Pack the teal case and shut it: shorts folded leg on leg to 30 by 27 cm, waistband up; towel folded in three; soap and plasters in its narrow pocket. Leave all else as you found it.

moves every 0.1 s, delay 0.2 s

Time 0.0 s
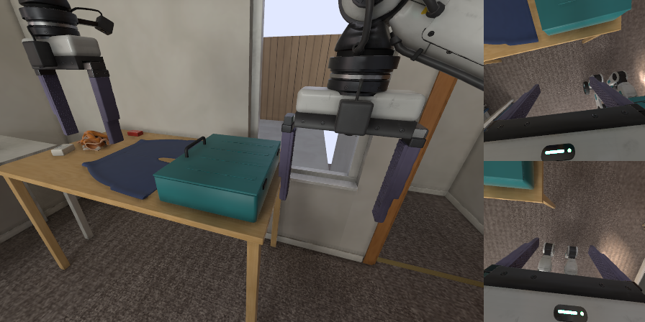C526 R535551312500600500592500462128e583516265 L423534347500600500593500462128e397493282 E522526

hold
B500500502
B500500507
B500500515
B500500522
R499500500 L499500500 B500500529
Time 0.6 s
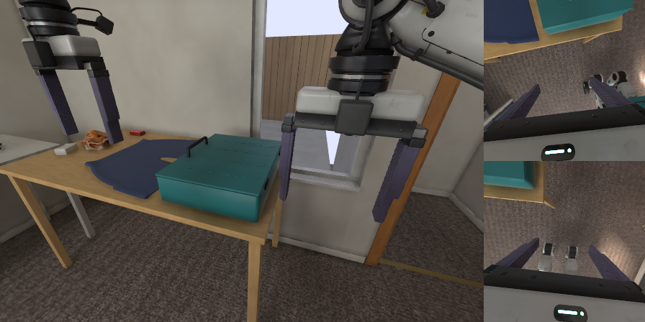C526 R535551312500600500592500462128e583516265 L423534347500600500593500462128e397493282 E522526

B500500536
B500500543
L499500499 B500500549
B500500555
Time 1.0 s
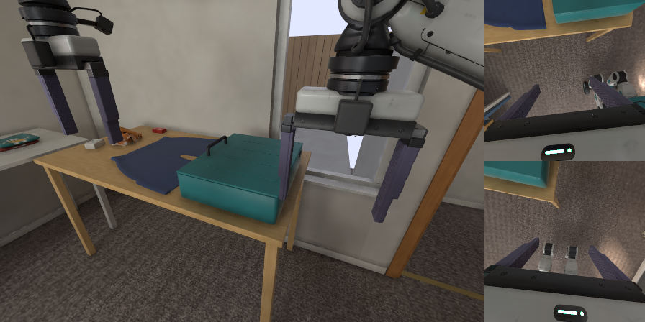C526 R534551312500600500592500462128e584516264 L423534347500600500593500462128e398493283 E522526

B500500560
R499500500 B500500564
B500500568
B500500572
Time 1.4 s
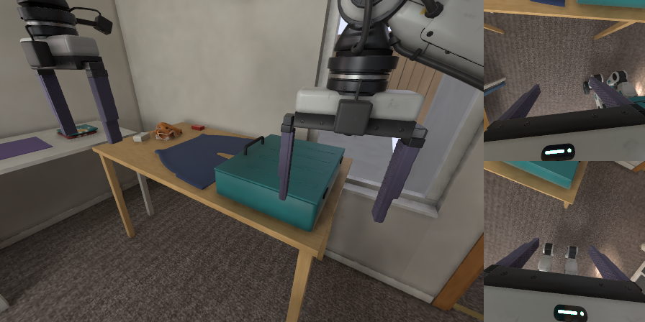C526 R534551312500600500592500462128e584516263 L423534347500600500593500462128e398493284 E522526

L499500500 B500500576
B500500579
B500500580
B500500581
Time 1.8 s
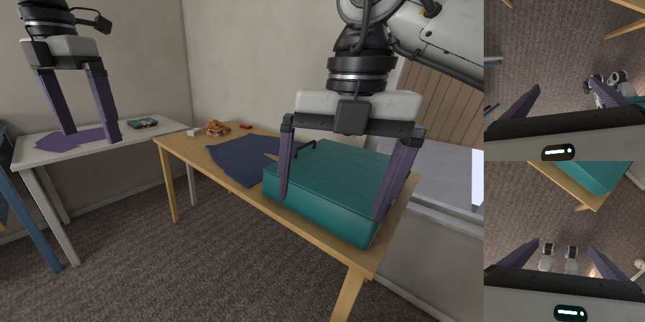C526 R534551312500600500592500462128e584516262 L422534347500600500593500462128e399493284 E522526

B500500581
B500500581
B500500581
B500500580
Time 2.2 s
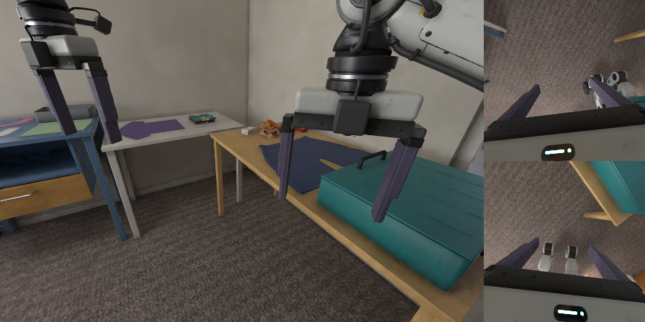C526 R534551312500600500592500462128e585516262 L422534347500600500593500462128e399493284 E522526

B500500577
B500500574
B500500571
B500500567
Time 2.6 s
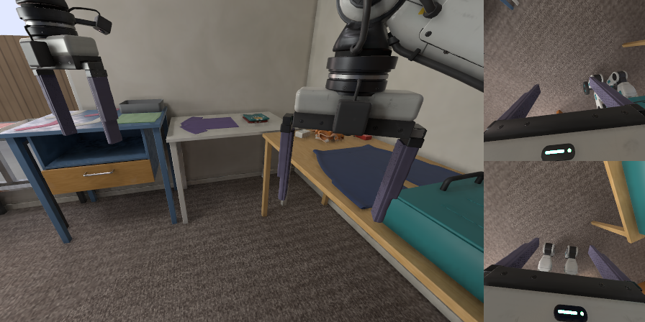C526 R534551312500600500592500462128e584516263 L422534347500600500593500462128e398493284 E522526

B500500562
L501500500 B500500557
B500500552
B500500546
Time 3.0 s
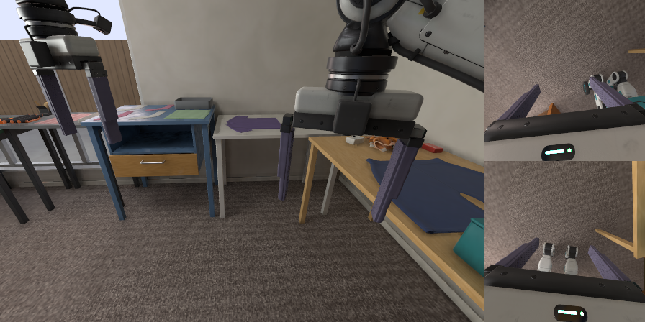C526 R534551312500600500592500462128e584516263 L422534347500600500593500462128e398493283 E522526

B500500539
R501500500 B500500533
L501500500 B500500526
B500500519
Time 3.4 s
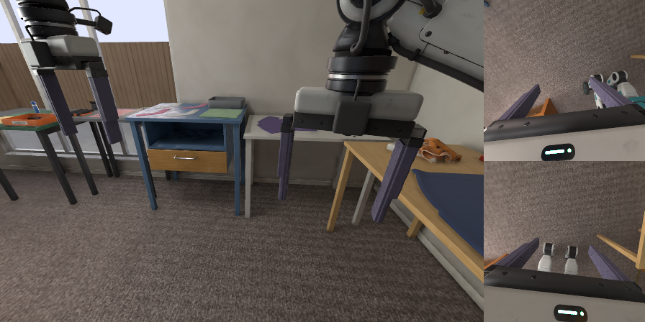C526 R534551312500600500592500462128e584516264 L423534347500600500593500462128e397493282 E522526

B500500512
R501500500 L501500501
B503500500
B509500499
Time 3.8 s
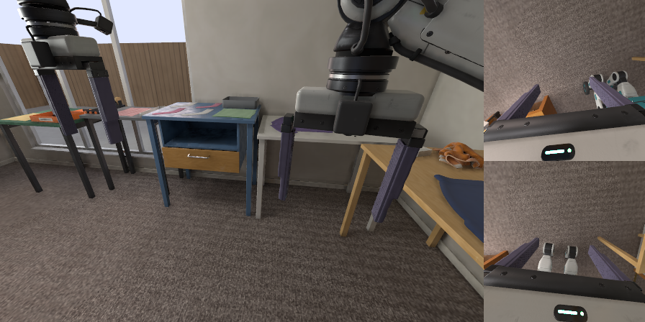C526 R534551312500600500592500462128e583516265 L423534347500600500593500462128e397493282 E522526

B516500500
B522500501
B529500501
B535500500
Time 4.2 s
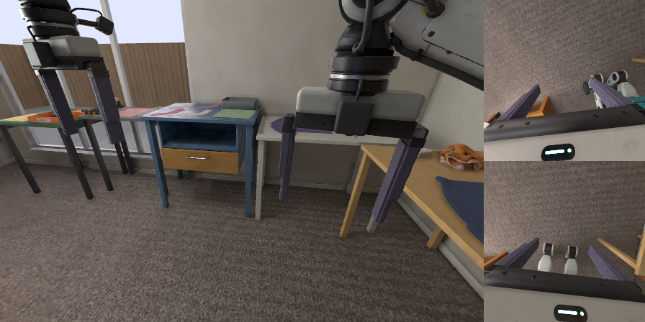C526 R535551312500600500592500462128e583516264 L423534347500600500593500462128e396493281 E522526

B540500500
B544500500
L500500500 B549500500
B554500500
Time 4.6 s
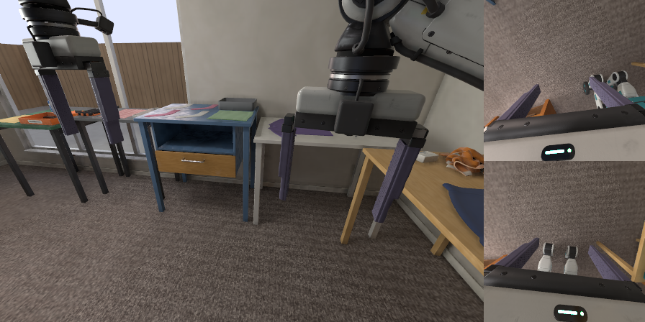C526 R535551312500600500592500462128e582516263 L423534347500600500593500462128e396493279 E522526

B558500500
B562500500
B565500500
B567500500
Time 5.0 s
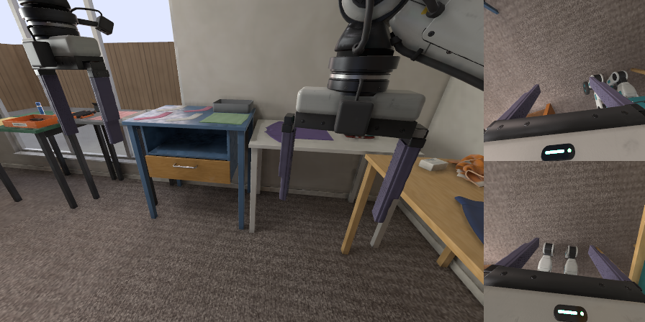C526 R535551312500600500592500462128e582516262 L423534347500600500593500462128e396493278 E522526

B569500500
B570500501
B571500501
B571500500
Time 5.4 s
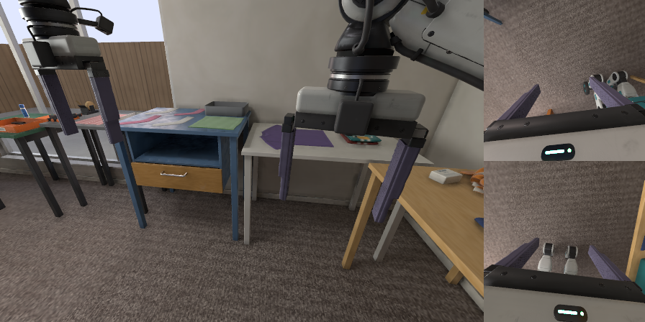C526 R535551312500600500592500462128e582516261 L423534347500600500593500462128e395493278 E522526

B570500500
B569500500
B568500500
B566500500
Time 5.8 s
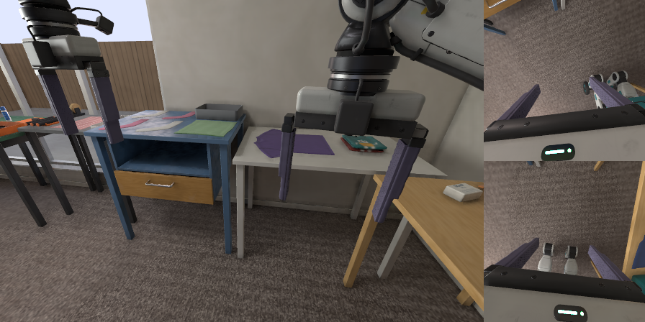C526 R535551312500600500592500462128e582516261 L423534347500600500593500462128e395493278 E522526

B564500500
B560500500
B556500500
B552500500
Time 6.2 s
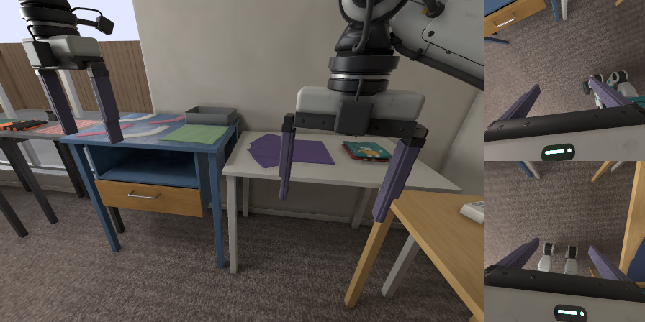C526 R535551312500600500592500462128e582516262 L423534347500600500593500462128e396493278 E522526

B547500500
B542500500
B537500501
B531500501
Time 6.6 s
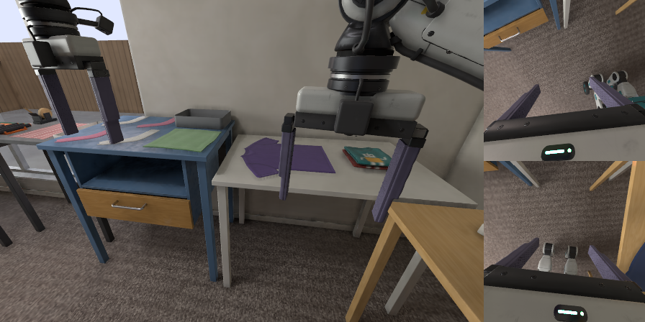C526 R535551312500600500592500462128e582516263 L423534347500600500593500462128e396493279 E522526

B525500500
B519500499
B513500500
B507500500
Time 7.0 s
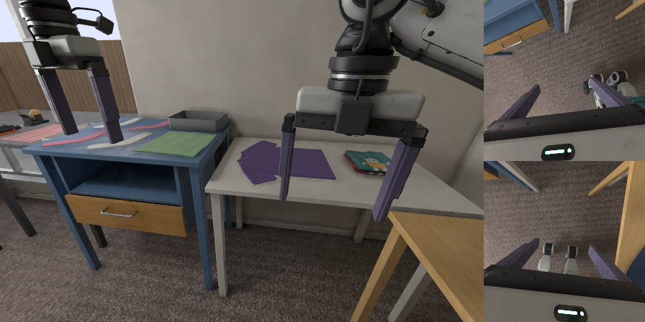C526 R535551312500600500592500462128e583516264 L423534347500600500593500462128e396493280 E522526

B502500498
B501500492
B503500485
B505500477
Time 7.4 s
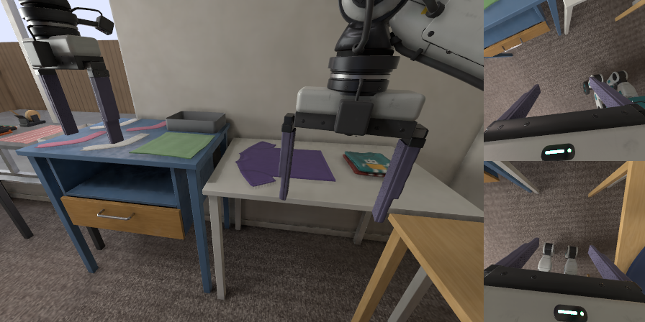C526 R535551312500600500592500462128e583516265 L423534347500600500593500462128e397493281 E522526

L501500501 B507500470
R501500500 L501500500 B509500463
R501500500 B511500456
B512499449
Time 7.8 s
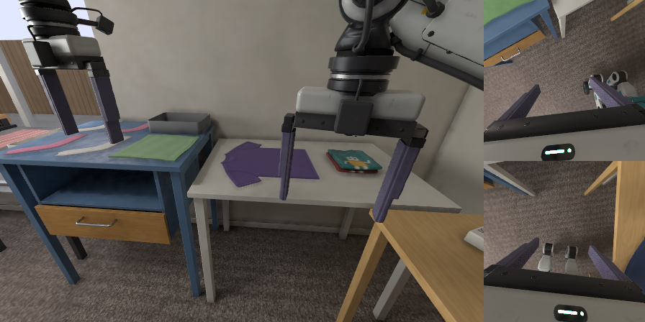C526 R535551312500600500592500462128e582516266 L423534347500600500593500462128e396493280 E522526

L501500501 B512499444
R501500499 B513499439
B515499434
B516499429
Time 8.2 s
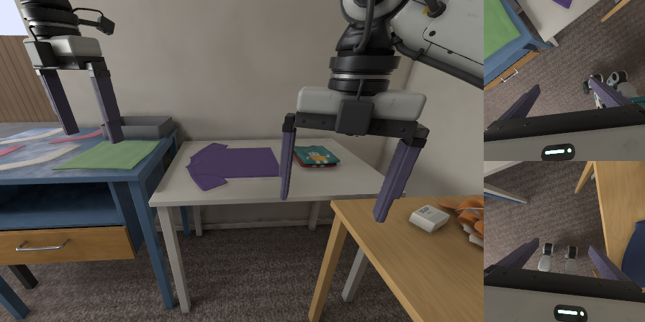C526 R535551312500600500592500462128e582516267 L423534347500600500593500462128e395493279 E522526

L501500500 B516499426
B517499423
B517499421
B518499420
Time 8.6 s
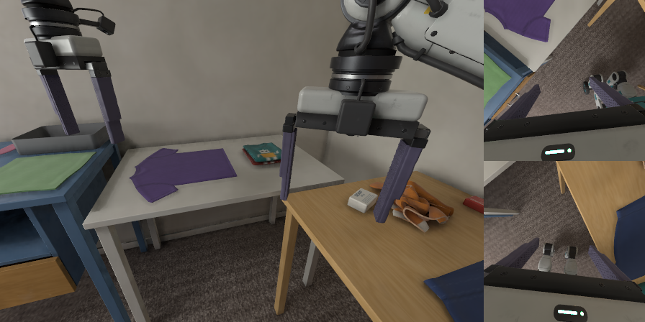C526 R535551312500600500592500462128e582516267 L423534347500600500593500462128e395492278 E522526

B518499419
B518498418
B518498419
B518499421
